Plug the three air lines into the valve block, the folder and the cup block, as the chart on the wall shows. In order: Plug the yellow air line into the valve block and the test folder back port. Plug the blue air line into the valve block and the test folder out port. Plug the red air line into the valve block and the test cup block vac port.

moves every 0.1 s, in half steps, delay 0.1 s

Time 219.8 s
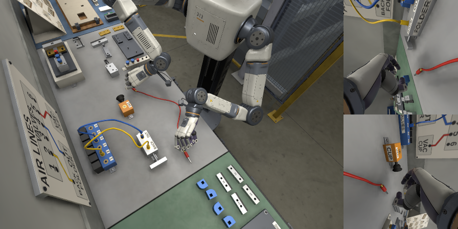C559 R456692411449574544433499425014t518526607i517568607m506543574r490540566l479539559e450601448 L526691322535571439579513560014t517473607i517432608m507456574r490460566l479461559e602694369

R502520502511498511500e508530477 L493520493496516482500
R502516502509500509500 L496516496499510488500
R502512502507500507500 L500512498
R502506500 L500506500
R500502500502500502500 L500504500500500500500
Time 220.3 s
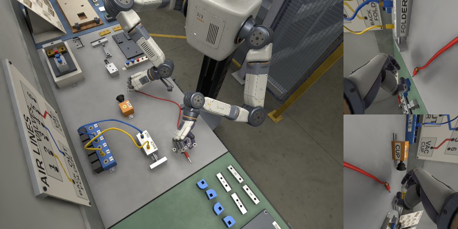C559 R457696412442564551434500425014t518526607i517568607m506543574r490540566l479539559e452608442 L524695320538562432588499548014t517473607i517432608m507456574r490460566l479461559e604693367

hold
L500500500
hold
hold
R500514500e490524503 L500514500
R498530502e484546504 L502530498498502500500
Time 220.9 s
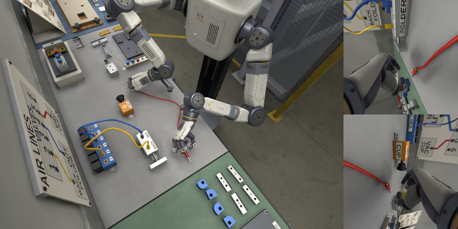C559 R457697412441562551434500425014t518526607i517568607m506543574r490540566l479539559e453608442 L524696320538562432588499548014t517473607i517432608m507456574r490460566l479461559e604693367

R498542502e488550499 L502544498
R498544502 L502548498498504500500
R500538500500500502500 L502542498
R502530500 L502532498
R500520500 L500520500
